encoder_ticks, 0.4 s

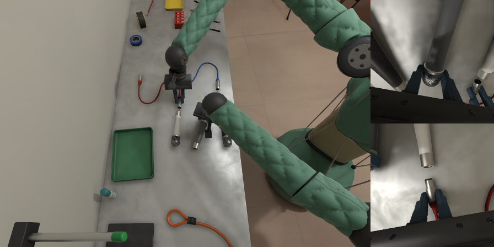R joints 43 108 -59 114 110 -56 -43, 522 -691 15, 24 24 -94, 71 -71 0, 18. L joints 95 -22 -98 76 101 -67 120, 514 -545 20, -12 -24 -96, 42 -89 17, 35. Torso joints 508. Camera 853 -292 855, -29 -32 -90, -70 71 -3
2534,3279,1381,3342,3304,1410,1563,18,3127,1802,937,2918,3202,1288,3415,35,508

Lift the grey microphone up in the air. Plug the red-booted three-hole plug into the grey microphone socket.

2535,3280,1381,3342,3304,1411,1563,0,3126,1803,937,2918,3202,1289,3415,0,508
